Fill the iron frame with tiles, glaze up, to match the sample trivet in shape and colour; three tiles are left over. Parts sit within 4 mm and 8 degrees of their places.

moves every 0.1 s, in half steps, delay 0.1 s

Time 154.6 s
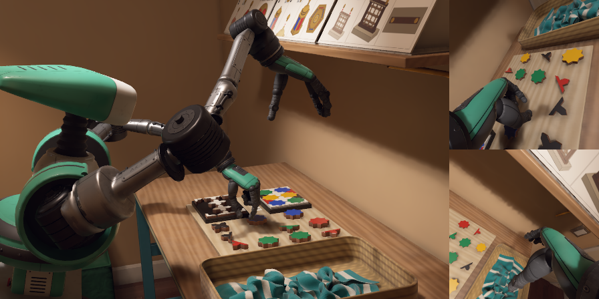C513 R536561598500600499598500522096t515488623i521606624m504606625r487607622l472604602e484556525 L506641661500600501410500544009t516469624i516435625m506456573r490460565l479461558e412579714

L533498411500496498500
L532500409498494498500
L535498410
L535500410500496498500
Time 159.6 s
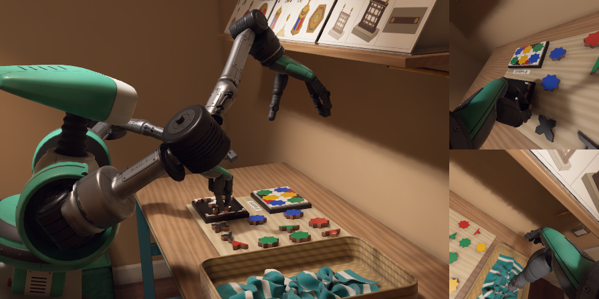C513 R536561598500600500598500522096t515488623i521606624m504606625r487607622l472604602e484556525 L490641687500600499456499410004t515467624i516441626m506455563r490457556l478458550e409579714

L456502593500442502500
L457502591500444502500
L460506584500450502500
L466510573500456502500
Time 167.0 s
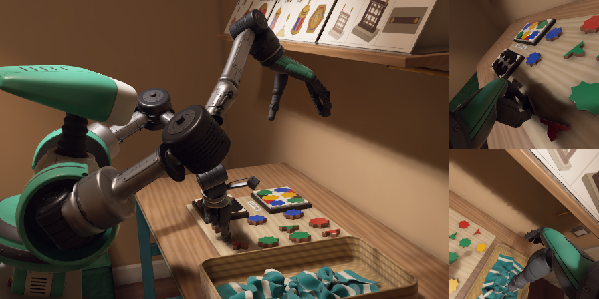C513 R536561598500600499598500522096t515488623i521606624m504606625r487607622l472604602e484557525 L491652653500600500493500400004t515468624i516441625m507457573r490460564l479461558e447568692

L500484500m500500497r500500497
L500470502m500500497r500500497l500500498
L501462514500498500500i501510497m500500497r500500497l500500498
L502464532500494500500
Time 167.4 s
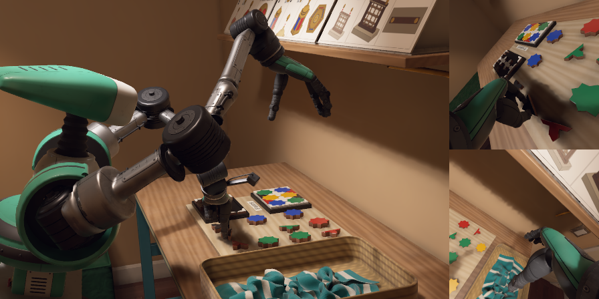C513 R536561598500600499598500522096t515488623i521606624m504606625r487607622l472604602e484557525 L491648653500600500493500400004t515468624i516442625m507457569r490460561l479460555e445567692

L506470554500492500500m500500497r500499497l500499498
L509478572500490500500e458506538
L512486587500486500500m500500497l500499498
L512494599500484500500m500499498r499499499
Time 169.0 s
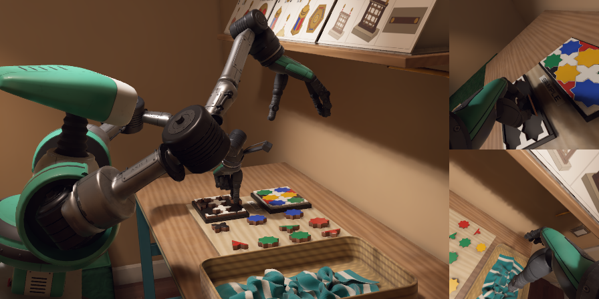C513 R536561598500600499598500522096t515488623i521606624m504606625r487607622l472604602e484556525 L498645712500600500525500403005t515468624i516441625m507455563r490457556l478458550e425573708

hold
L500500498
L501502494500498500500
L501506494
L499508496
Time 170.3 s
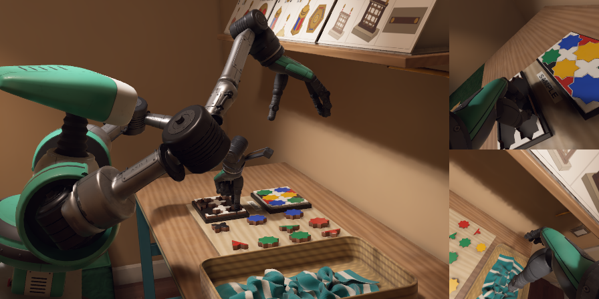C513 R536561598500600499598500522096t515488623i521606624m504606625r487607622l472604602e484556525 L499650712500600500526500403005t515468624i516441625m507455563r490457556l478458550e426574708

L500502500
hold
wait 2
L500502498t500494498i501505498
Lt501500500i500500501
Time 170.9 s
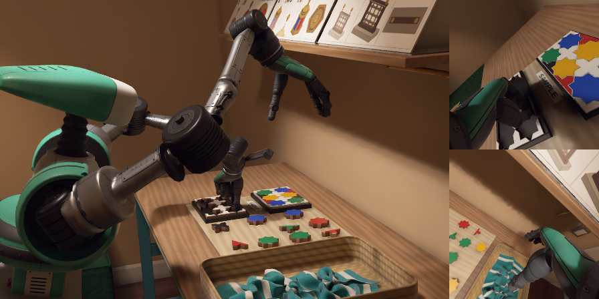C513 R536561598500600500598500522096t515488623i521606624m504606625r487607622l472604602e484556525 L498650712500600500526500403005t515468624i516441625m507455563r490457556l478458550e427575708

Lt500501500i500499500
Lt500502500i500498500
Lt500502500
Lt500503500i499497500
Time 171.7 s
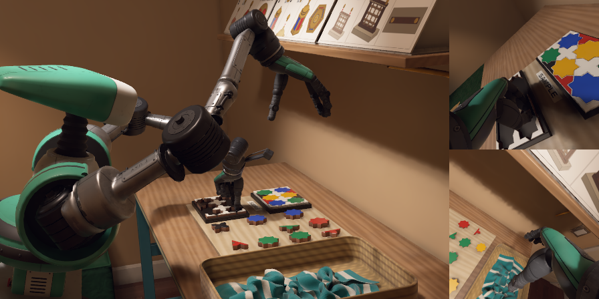C513 R536561598500600500598500522096t515488623i521606624m504606625r487607622l472604602e484556525 L498650711500600500526500403012t515473624i515437625m507455563r490457556l478458550e427575708

L498466488500508500500t500501500i500497500m500501505r500501504l500502504
L500466478500520500500t500499500i500501500m499501507r500502505l501501506
L500472465500534500500m499501505r500501504
L500478453500546500500m500500505r500502503l501500504
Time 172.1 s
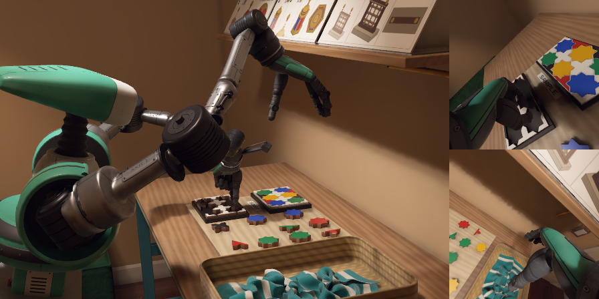C513 R536561598500600499598500522096t515488623i521606624m504606625r487607622l472604602e484556525 L498643708500600500516500401015t515474624i515432625m506456570r490459562l479461557e424572708

L500488443500556500500r500500502l500500502
L499494435500562500500r500500502
L498498433500566500500e470512514
L500498433500566498500
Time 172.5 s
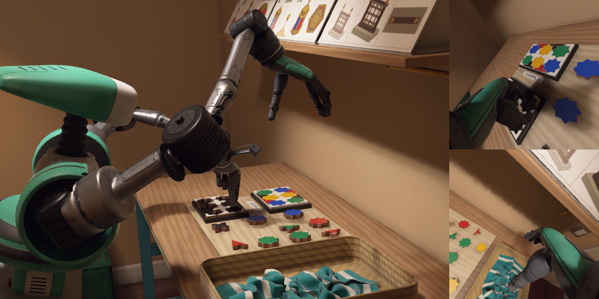C513 R536561598500600499598500522096t515488623i521606624m504606625r487607622l472604602e484556525 L498641695499600500472500404014t515473624i515433625m507456574r490460566l479461559e418571710

L500500433500566498500
L498500433500566500500
L498500433500564500500
L500500433500564500500
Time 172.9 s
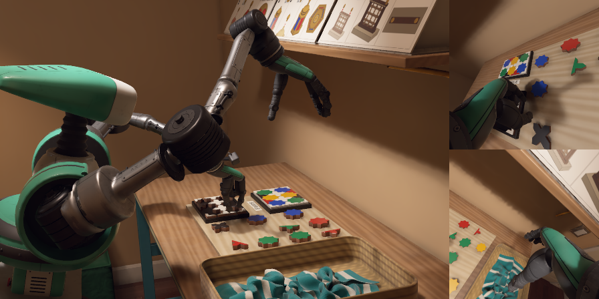C513 R536561598500600499598500522096t515488623i521606624m504606625r487607622l472604602e484556525 L498641680500600501429500429014t515473624i515433625m507456574r490460566l479461559e413573712

L500500433498566500500
L500500433498566500500
L498500433498566498500
L498500433498566498500e494510503
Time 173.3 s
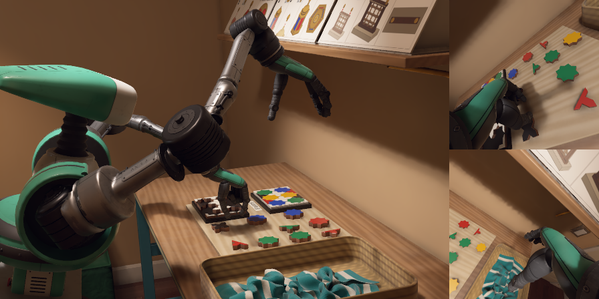C513 R536561598500600499598500522096t515488623i521606624m504606625r487607622l472604602e484556525 L498641665500600501404500472014t515473624i515433625m507456574r490460566l479461559e410574713

L500500433498566500500e504506501
L500500433498566500500
L500500433500564500500
L500502433500564500500
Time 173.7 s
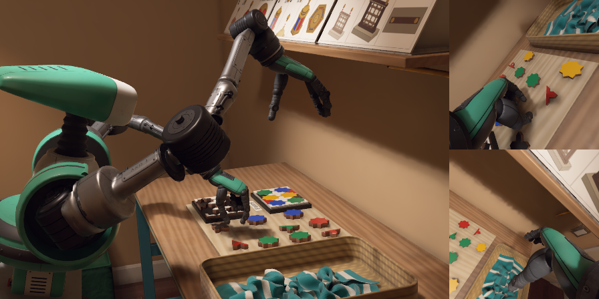C513 R536561598500600499598500522096t515488623i521606624m504606625r487607622l472604602e484556525 L498641651500600501402500522014t515473624i515433625m507456574r490460566l479461559e411575713

L501506439498558500500
L501510449498550500500
L499516462498538500500
L499518474498526500500
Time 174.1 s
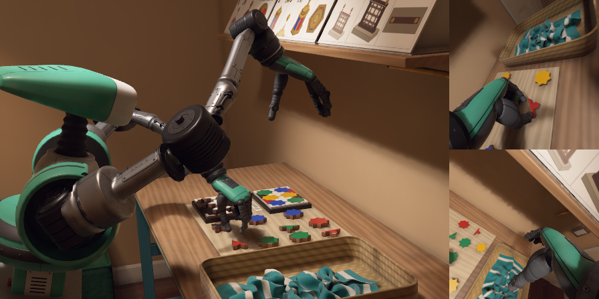C513 R536561598500600499598500522096t515488623i521606624m504606625r487607622l472604602e484556525 L498642639500600501417500556014t515473624i515433625m507456574r490460566l479461559e419571710

L500512488498514500500
hold
L500500500
hold
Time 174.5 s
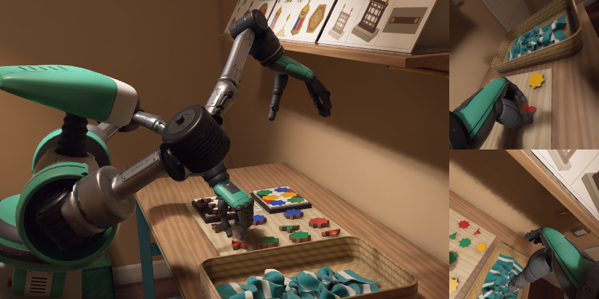C513 R536561598500600499598500522096t515488623i521606624m504606625r487607622l472604602e484556525 L498645636500600500425500566014t515473624i515433625m507456574r490460566l479461559e422572709

hold
L500508502500498500500
L500518502500494500500
L500528502
L500532500t500498500i500501500e510516500
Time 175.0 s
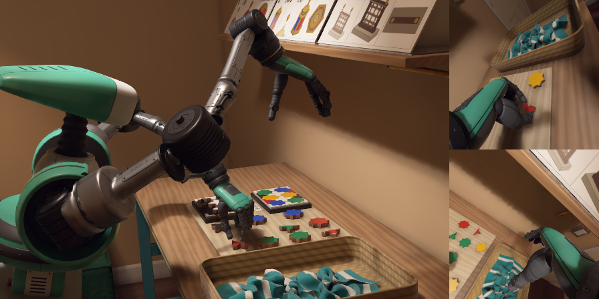C513 R536561598500600499598500522096t515488623i521606624m504606625r487607622l472604602e484556525 L498647636500600500424500565014t515473624i515433625m507456574r490460566l479461559e422572709

L500522500t500496500i500503500e506512501
L500508502t500496500e502502500
Lt500496500i500504500
Lt500496500i501504500
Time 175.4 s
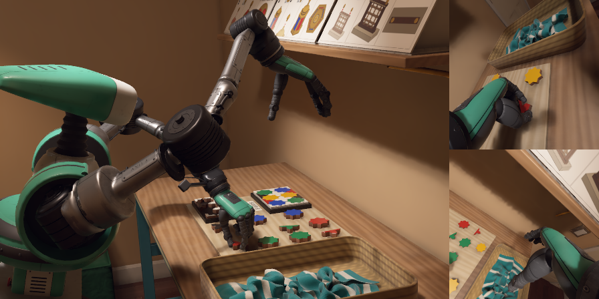C513 R536561598500600499598500522096t515488623i521606624m504606625r487607622l472604602e484556525 L498652636500600500423500564010t515470624i515435625m507456574r490460566l479461559e424574709

Lt500496500
Lt500496500i501504500
Lt500501500i500502500
Lt500497499i500503499r500500499
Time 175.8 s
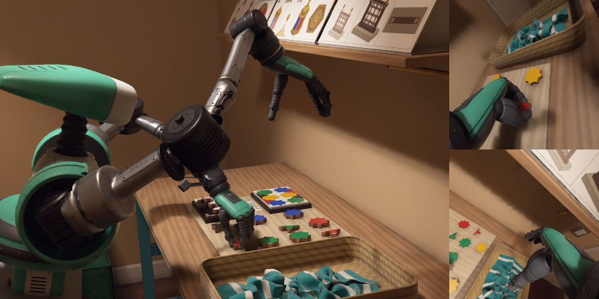C513 R536561598500600499598500522096t515488623i521606624m504606625r487607622l472604602e484556525 L498651636500600500423500564005t515467625i516438625m507456574r490460566l479461559e424574709

L498498498t501492497i501507497m500500497r500500497l500500498
L498484498t501488496i501509497l501500497
L498470502m500500497r500500497
L499464514500504500500m500500497r500500497l501499498
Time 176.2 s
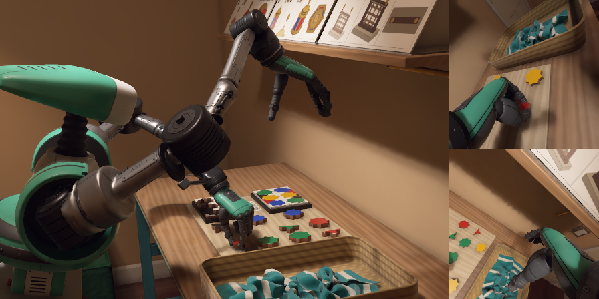C513 R536561598500600499598500522096t515488623i521606624m504606625r487607622l472604602e484556525 L498649636500600500423500564003t516466624i516439625m507456571r490460563l479460557e423573709

L497464531500508500500t501491497i502510497m500500497r500500497l500500498
L497468551500510502500m500500497r500500497l500500498
L498474569500514502500
L497486584500518500500m500500497r500499497l500499498
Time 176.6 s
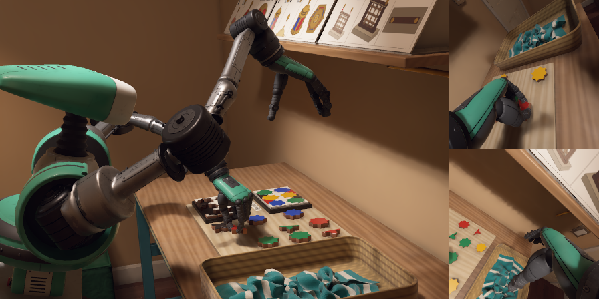C513 R536561598500600500598500522096t515488623i521606624m504606625r487607622l472604602e484556525 L497642645500600500427500569003t515465624i516439625m507456568r490460560l479460555e416574712

L497494594500518500500
L496498600500520500500m500500497l500499498
L496498600500520500500m500500497r499499498l500499498
L498500600500520502500
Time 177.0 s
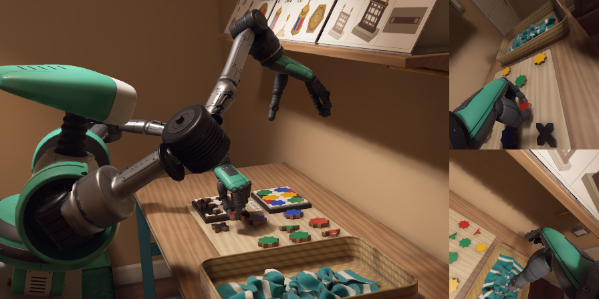C513 R536561598500600500598500522096t515488623i521606624m504606625r487607622l472604602e484556525 L497641666501600500438501578003t515465624i516439625m507456565r490459557l478459552e406581715

L498500600502520502500
L498500600502520500500m500499499r500498499e499510504
L497500598500522500500e506508501
L498500600500522500500e516500499
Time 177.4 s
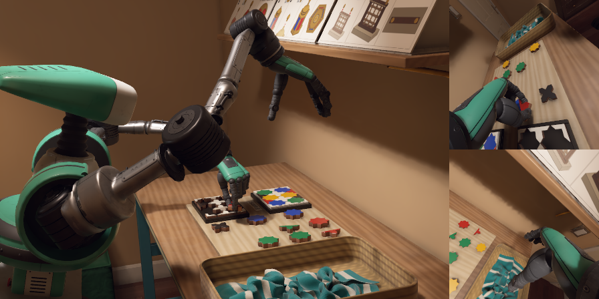C513 R536561598500600500598500522096t515488623i521606624m504606625r487607622l472604602e484556525 L496641688500600499450501586003t515465623i516439625m507455562r490457556l478458551e403584716

L498498600502520500500e524494498
Re500498500 L498498600502520502500e533496494
L497502596502520502500
L497506588502518500500
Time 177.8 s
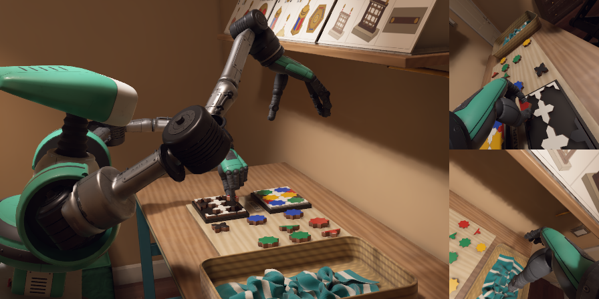C513 R536561598500600499598500522096t515488623i521606624m504606625r487607622l472604602e484557525 L495641710500600499464501593003t515465623i516439625m507455562r490457556l478458551e408584715

L498510578502514500500
L500514559502512502500
L501516538502508502500
L499510518
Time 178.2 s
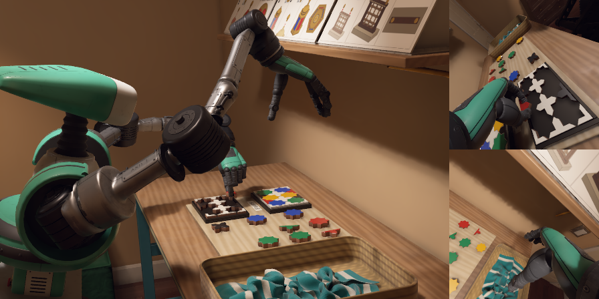C513 R536561598500600499598500522096t515488623i521606624m504606625r487607622l472604602e484557525 L495643725500600499474501597003t515465623i516439625m507455562r490457556l478458551e418584713

hold
hold
L500500500
L500500500
hold
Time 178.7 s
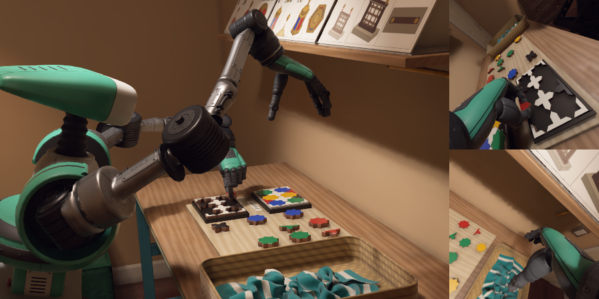C513 R536561598500600499598500522096t515488623i521606624m504606625r487607622l472604602e484557525 L495644726500600500474500597003t515465623i516439625m507455562r490457556l478458551e420585712

hold
hold
L500500498500496500500
L502504498500492500500
L500506498
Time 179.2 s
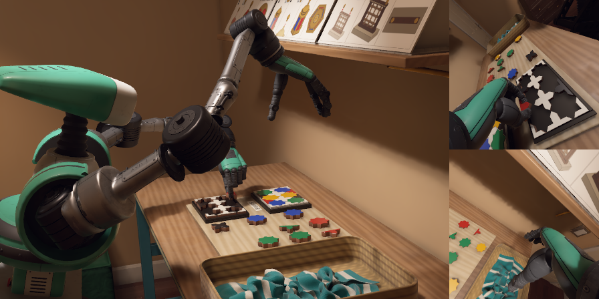C513 R536561598500600499598500522096t515488623i521606624m504606625r487607622l472604602e484557525 L495645726500600500473500596003t515465623i516439625m507455562r490457556l478458551e420585712

L498508500
L500510500500498500500
L500512500
L500512500
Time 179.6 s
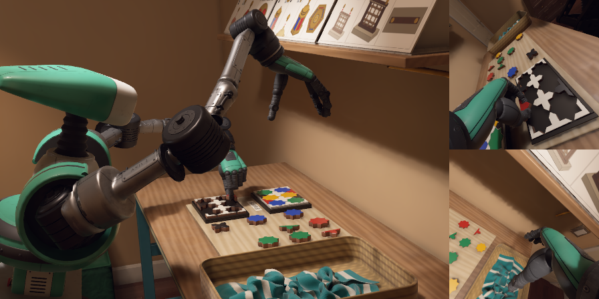C513 R536561598500600499598500522096t515488623i521606624m504606625r487607622l472604602e484557525 L495646726500600500470500596003t515465623i516439625m507455562r490457556l478458551e419585713

L500510500
L500510500
L498510500
L498508500
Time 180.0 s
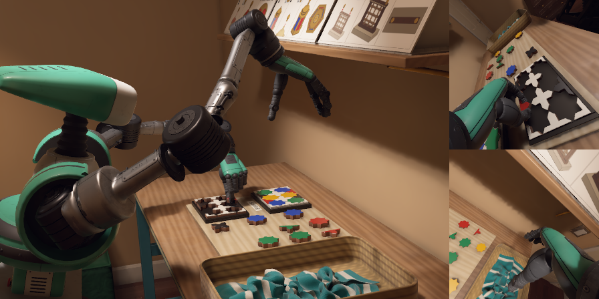C513 R536561598500600499598500522096t515488623i521606624m504606625r487607622l472604602e484557525 L495649726500600500470500595003t515465623i516439625m507455562r490457556l478458551e420586713

L500504500
L500502500
hold
hold
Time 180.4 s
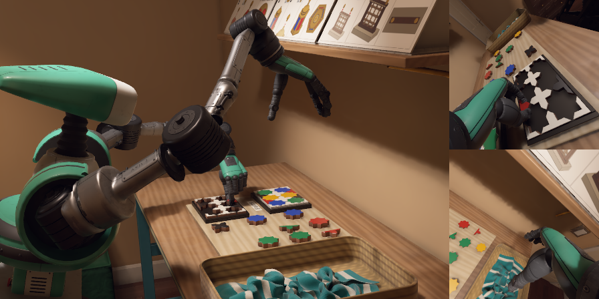C513 R536561598500600499598500522096t515488623i521606624m504606625r487607622l472604602e484557525 L495650726500600500470500595003t515465624i516439625m507455562r490457556l478458551e420586713

Lt501493498i500508497
L500502500t500497499i500503499
Lt500501500i500499500
Lt500501500i501499500
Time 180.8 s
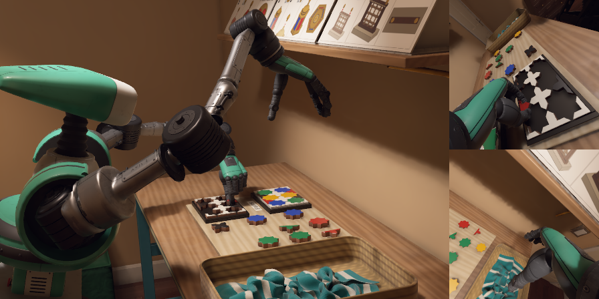C513 R536561598500600499598500522096t515488623i521606624m504606625r487607622l472604602e484557525 L495651726500600500470500595004t515466624i516439625m507455562r490457556l478458551e420587713

Lt500502500i500498500
hold
L500498500t500503500i500497500
L500486500t500503500
L500470498t500504500m500501502r500501501l500501501
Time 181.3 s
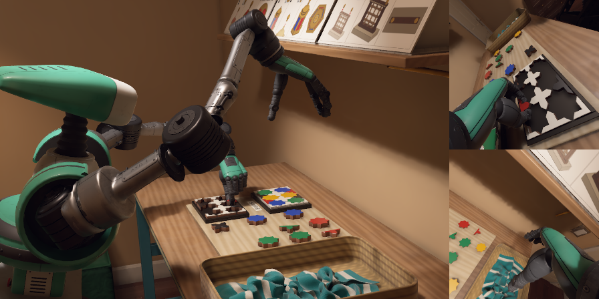C513 R536561598500600499598500522096t515488623i521606624m504606625r487607622l472604602e484557525 L495650726500600500470500595007t515468623i516436625m507455562r490457556l478458551e420587713

L498450498t500503501m500501506r500501502l500500503
L498436498i499499501r500502506l500501503
L498442500t500502501m499500506r500501504l501502506
L500460500t500501500m499500503r500501506
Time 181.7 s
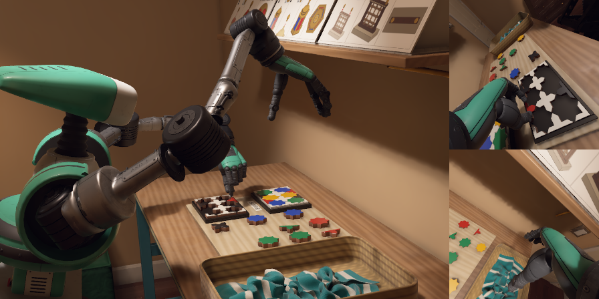C513 R536561598500600499598500522096t515488623i521606624m504606625r487607622l472604602e484557525 L495641726500600500470500595012t515472624i516434625m507456567r490458558l478459553e418584713

L500480500r500501505l500500503
L500492500m500500502r500501503l500500502
Lr500500502
Lm500500502r500500501
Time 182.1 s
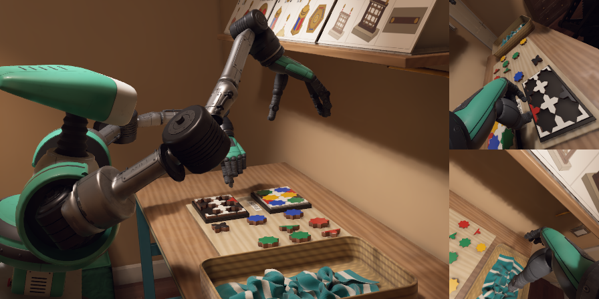C513 R536561598500600499598500522096t515488623i521606624m504606625r487607622l472604602e484557525 L495635726500600500470500595013t515473624i515433626m506456570r490460565l478460558e418582713

Lm500500502 B500500499
Lm500500502 B500498490
Lm500500502 B499495474
B499492457
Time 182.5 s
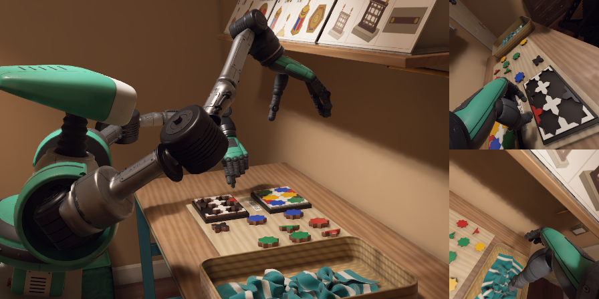C513 R536561595500600499598500520096t515488623i521606624m504606625r487607622l472604602e483557524 L498636724500600500472500596013t515473624i515433626m506456573r490460566l478461559e420582712

B499490445
B499488439
B498488440
B498490448
